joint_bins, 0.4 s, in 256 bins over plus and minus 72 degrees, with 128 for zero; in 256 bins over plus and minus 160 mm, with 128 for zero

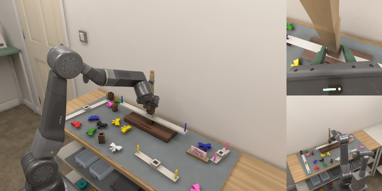R joints 14 29 78 39 42 -59, 662 -103 162, 64 27 -72, 39 -92 0, 46. Torso joints 336. Base. Camera -161 -703 773, 69 55 -48, 63 -78 2

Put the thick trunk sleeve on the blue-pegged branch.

128 129 129 129 127 126 130 128 128 128 128
